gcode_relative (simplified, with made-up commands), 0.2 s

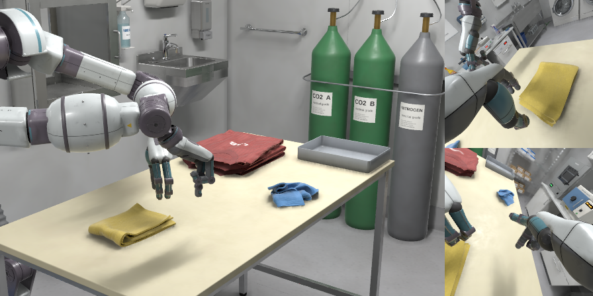R 883 122 155, 0 0 -100, 47 89 0, 0, tips 81 108 104, 24 72 157, 8 54 93. L 692 192 98, 5 -4 -100, -81 59 -6, 75, tips 21 -10 153, 30 -105 154, 6 -106 154. Base. Camera 1885 -1125 764, -56 77 -29, 81 59 0

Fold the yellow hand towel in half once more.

T1 M100 (thumb) -3.0 -2.0 0.0
T2 G91 G1 X-1.7 Y2.8 Z-5.4 A-0.2 B-0.6 C5.9 S75.2
